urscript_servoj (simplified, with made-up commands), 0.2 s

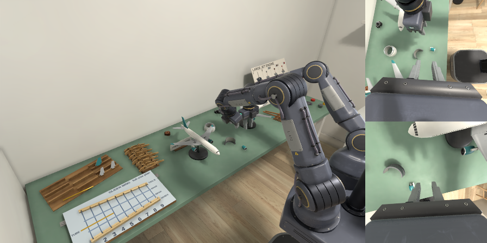R joints -12 51 -3 73 -25 67 35, 564 -148 110, -6 -10 -99, -20 -97 10, 29. L joints -29 38 -25 86 33 55 73, 539 26 211, 10 -54 -84, -98 7 -17, 29. Torso joints 511. Base. Camera -43 858 848, 65 -55 -53, -65 -76 -1
right: servoj([-0.2060, 0.8882, -0.0440, 1.2677, -0.4301, 1.1626, 0.6033])
right: rq_move(188)
left: servoj([-0.5048, 0.6667, -0.4370, 1.4962, 0.5758, 0.9560, 1.2772])
left: rq_move(188)
set_torso([0.511])
set_base([0.000, 0.000, 0.0000])

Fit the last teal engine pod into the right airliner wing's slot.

right: servoj([-0.2888, 0.9461, -0.0716, 1.3234, -0.4346, 1.0829, 0.7655])
left: servoj([-0.4875, 0.6438, -0.4441, 1.5090, 0.5644, 0.9736, 1.2609])
set_base([0.000, 0.000, 0.0005])
